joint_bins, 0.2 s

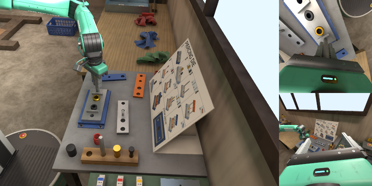R joints -14 61 40 142 -89 45 -7, 449 -312 412, 77 62 -15, 63 -77 11, 110. L joints 68 35 -78 103 -108 93 -61, 554 132 83, 0 1 -100, -80 60 0, 19. Torso joints 693. Camera 785 -515 671, -4 72 -69, 99 11 5

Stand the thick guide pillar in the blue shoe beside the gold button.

128 128 127 128 128 128 128 255 127 128 127 127 127 127 127 0 128
